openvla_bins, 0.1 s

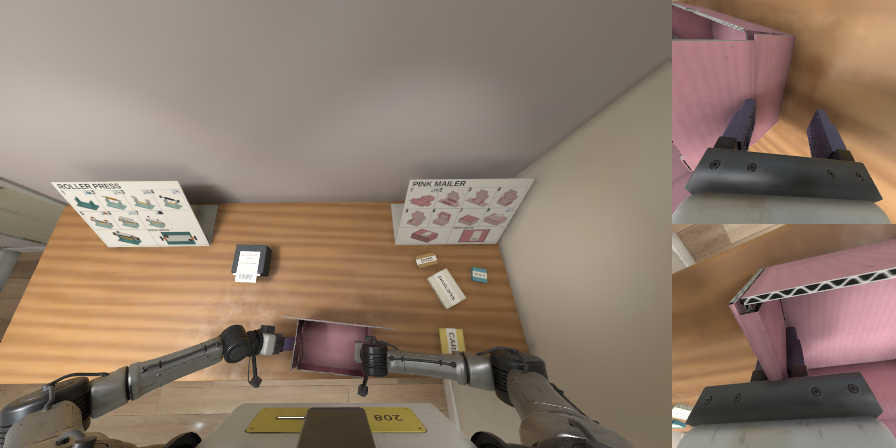R 107 436 781, 0 36 93, -99 -10 3, 9. L -173 394 751, 64 34 69, -76 16 63, 65. Base. Head 0 69. Camera 908, 0 -36 -93

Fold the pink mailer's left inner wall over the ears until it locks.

128 128 128 128 128 128 23 139 128 126 128 125 129 176 128 128 128 128 128
